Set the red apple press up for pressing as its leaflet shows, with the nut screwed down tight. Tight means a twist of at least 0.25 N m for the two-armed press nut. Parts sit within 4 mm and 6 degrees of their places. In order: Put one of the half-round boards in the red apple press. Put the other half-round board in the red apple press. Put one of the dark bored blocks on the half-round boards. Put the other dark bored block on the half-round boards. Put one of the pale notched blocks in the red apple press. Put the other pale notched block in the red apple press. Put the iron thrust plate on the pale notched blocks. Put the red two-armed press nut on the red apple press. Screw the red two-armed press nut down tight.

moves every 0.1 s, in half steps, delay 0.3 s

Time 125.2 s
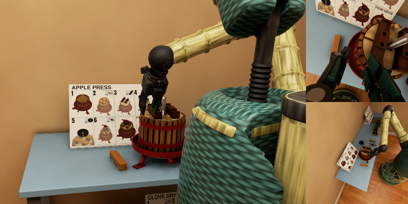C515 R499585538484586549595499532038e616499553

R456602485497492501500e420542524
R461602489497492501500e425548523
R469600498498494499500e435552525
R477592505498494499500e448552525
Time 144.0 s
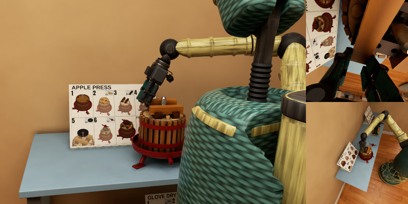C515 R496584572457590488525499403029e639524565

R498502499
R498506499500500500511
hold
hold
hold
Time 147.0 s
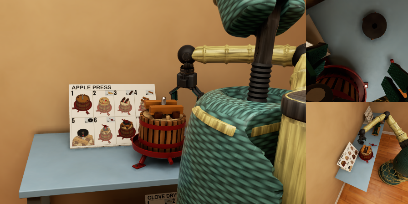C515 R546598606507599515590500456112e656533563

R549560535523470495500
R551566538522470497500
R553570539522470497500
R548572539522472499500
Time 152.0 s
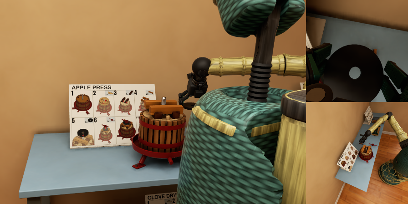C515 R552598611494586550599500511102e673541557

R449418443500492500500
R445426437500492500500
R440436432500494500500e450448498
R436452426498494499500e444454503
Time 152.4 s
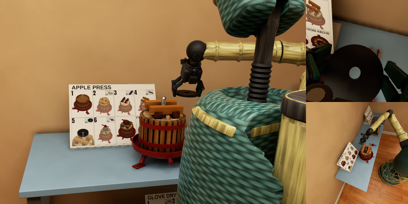C515 R542580600491586550599500517102e666531556

R433468423498494499500
R434488425500494500500
R439506429500494500500e440466503
R451522444500496500500e449482508
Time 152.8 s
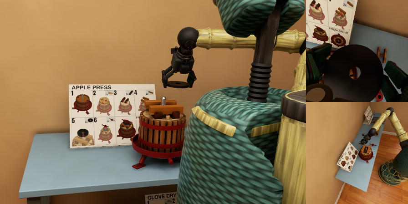C515 R529568585489586549598500521102e656520556

R465530459
R481532475
R490524486
R496514494
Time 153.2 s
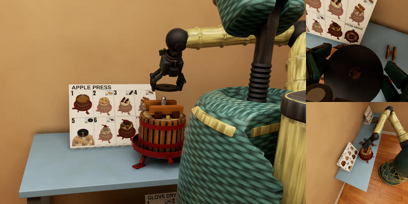C515 R517571572488586549597499524102e644512556

R499502497
hold
hold
hold
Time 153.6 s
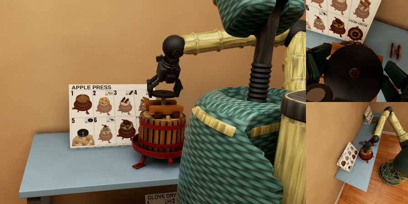C515 R515576570488586549597500524102e640512557

R501502498
R501506496
R501508496
R499508497
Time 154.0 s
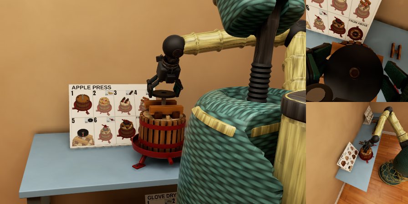C515 R515576570488586549597500524102e640512557

R499508497
R501508498
R501510498
R501514498e497510508
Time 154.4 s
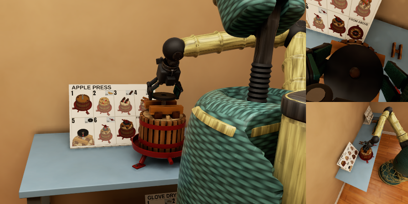C515 R515579569488586549597500524102e640512558

R499514497
R501512498
R501510498
R499508497
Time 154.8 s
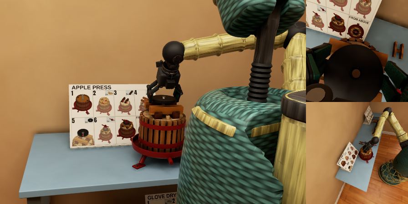C515 R515582569488586549597500524102e639513559

hold
hold
hold
hold
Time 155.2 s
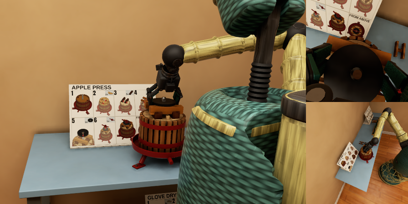C515 R515585569488586549597500524102e639514560

hold
R500500500500500500510
hold
hold
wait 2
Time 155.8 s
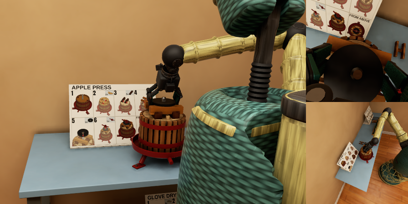C515 R515585569488586549597500524105e638514560

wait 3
R501500498
hold
R500500500
hold
hold
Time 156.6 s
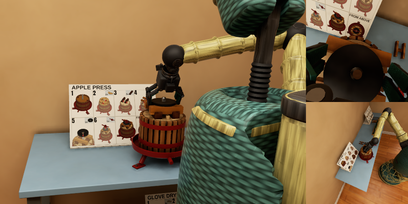C515 R515585569488586549597500524112e639514560

R500486500
R501468498
R503448499e510488489
R511438497e520490485
R540442499494500498500e550502483
R575454497491500497462e580518480
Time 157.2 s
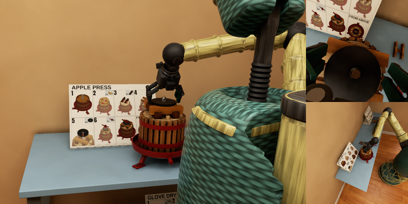C515 R516582569488586549597500524112e639513559

R598472497488502498500e597536480
R606492497486502497500e602550479
R605514495483500494500e599562482
R603530494483500494500e592570482
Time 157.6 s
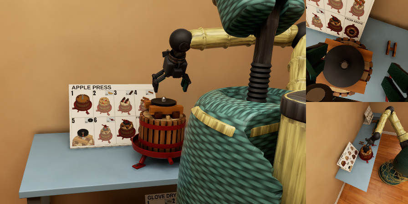C515 R524570569489588546597500524112e650514555

R599546495483502494500e585578484
R594558496481502494500
R583570498481502494500
R574578499481502494500
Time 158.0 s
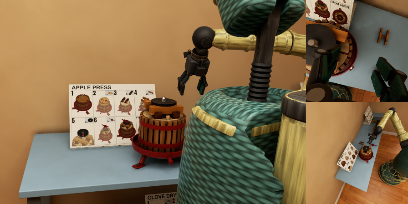C515 R546572568490593536597501524074e671527551

R568586499481500494500
R563590500481500494500
R559592501481502494500
R554594501483502494500
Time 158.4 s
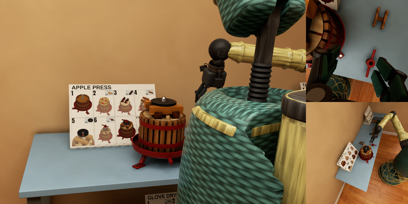C515 R565586568494597523597501523074e687545547

R550594502485500495500
R546594501487500496500
R540590501489500496500
R534584499491500497500
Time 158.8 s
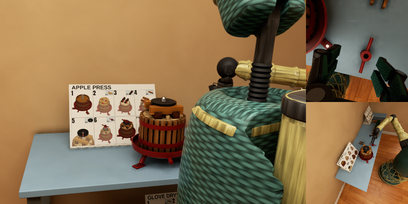C515 R578606568497599510597500523074e697561543

R521566501
R509546499
R503522499
R500506500
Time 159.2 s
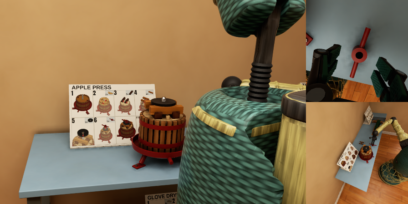C515 R587626568500600500597500523074e703573539

hold
hold
R499510497500502500500
R499524497
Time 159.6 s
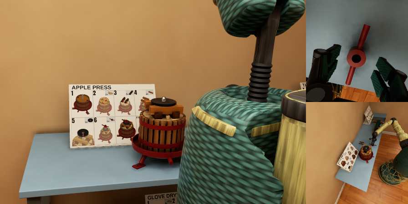C515 R588633569500600500597500523074e704575538

R499536497
R499538497
R499532497
R501522498
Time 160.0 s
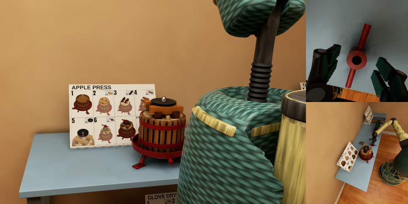C515 R588636568500600500598500522074e704576538

R501512498
hold
R498498499
R498498499500500500460
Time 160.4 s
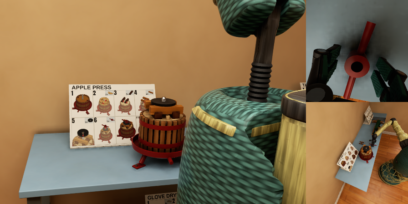C515 R588643568500600500598500522074e704576538

R498498499500500500460
R500500500500500500460
R500500500500500500460
R500500500500500500490
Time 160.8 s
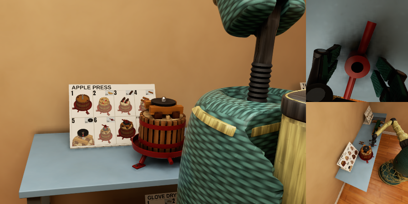C515 R588643568500600500598500522068e704576538

R500500500500500500490
R500500500500500500490
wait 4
R498486499
R496468499
R488446498
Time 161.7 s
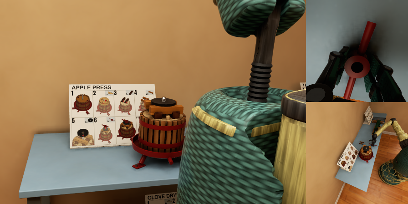C515 R588643568500600500598500522041e704577538

R479428499
R468414500e475460523
R461408497500498500500
R454406498
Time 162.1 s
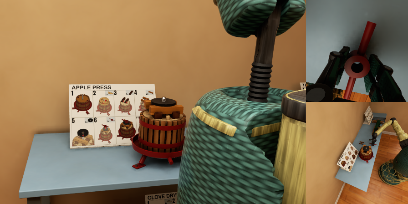C515 R587635568500600500598500522041e703575538

R450402498500498500500
R448404498500496500500
R446406497
R446408499500498500500
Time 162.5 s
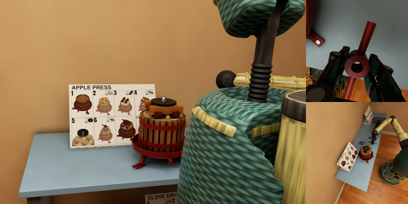C515 R578616568500600500597500523041e697564544

R444410498500498500500e446432522
R442410498500496500500
R439412499
R435416498500498500500
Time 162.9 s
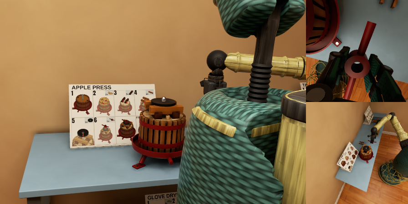C515 R567596568500600500597500525041e687548549

R430418496502496501500
R423426496
R419434496e422442512
R411446496499498502500
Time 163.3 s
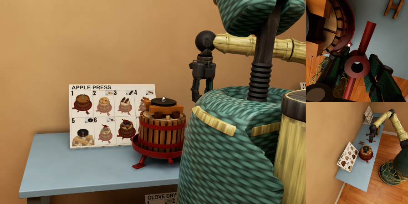C515 R554578567500600500596500527041e674532553

R406462496499496502500
R406482496
R413504496502498501500
R432522496e437490517
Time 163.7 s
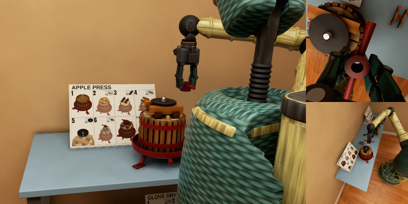C515 R535565567500600500596500529041e657519555

R454532498
R475534498
R490528499
R498514499
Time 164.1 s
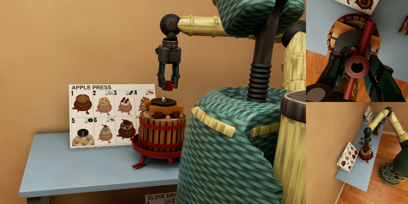C515 R519567566500600501595500531041e639512558

R500504500
hold
hold
R501500498
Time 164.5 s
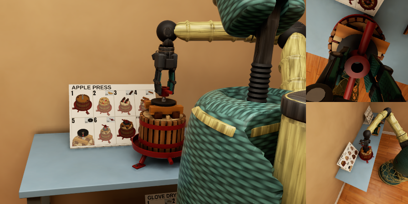C515 R516572566500600501595500531041e636513560

R503506499498500499500
R501508498
R500504500500504500500
R498500499500522500500
R499500497500546500500
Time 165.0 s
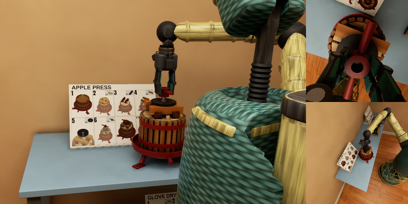C515 R516573566500600500595500531041e636514560

R499500497501572498500e496478486
R501500498501592498500
R501500498501600498500
R501500498501602498500e494460473
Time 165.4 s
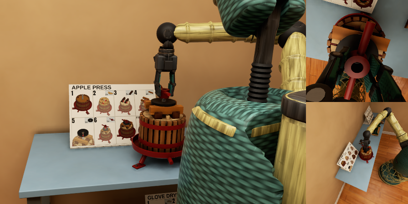C515 R516574566500600500599500514041e636512559

R501500498501602498500
R501500498501602498500e491460470
R501500498501602498500
R501500498501602498500
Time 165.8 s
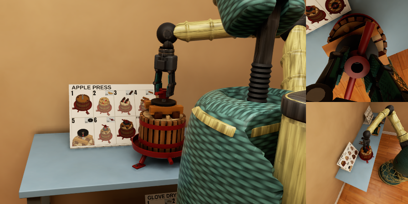C515 R516574566499600500584500445041e635505554

R501500498501602498500e483454463
R501500498501602498500
R501500498501602498500
R501500498501602498500e476450452
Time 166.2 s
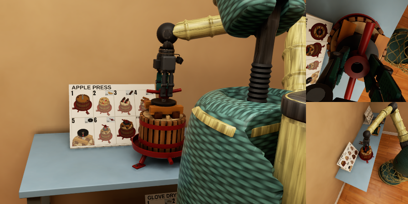C515 R516574566499600500523500403041e633495546

R501500498501600498500
R501500498501600498500
R501500498501602498500e461448441
R501500498501602498500
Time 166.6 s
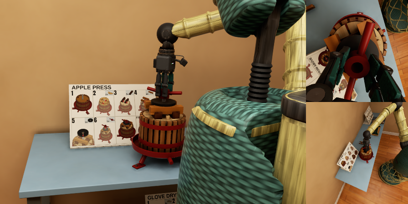C515 R516574566499600500449499414041e629485537

R501500498501602498500e451450433
R501500498501602498500
R501500498501602496500e440454427
R501500498501594496500
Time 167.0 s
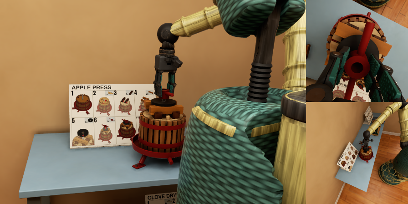C515 R516574566498600500404498473041e621474525

R501500498501558496500
R501500498501522498500
hold
hold
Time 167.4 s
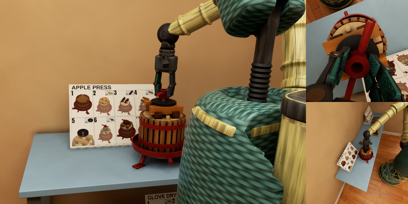C515 R516574566498600501411498545041e610465510

R501502498499498497511
hold
hold
hold
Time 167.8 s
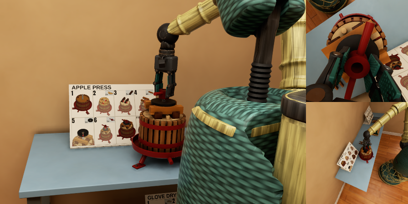C515 R516574566499600501416498554041e607464507

R500494500
R500470500
R503446497500500500460e524494485
R530456487500500500460
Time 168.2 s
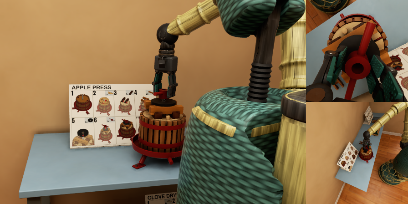C515 R516575566500600501415500553052e607464508

R557484475498500499460
R564508473498500499462e561498482
R553520473e567510508
R520532466e537510515
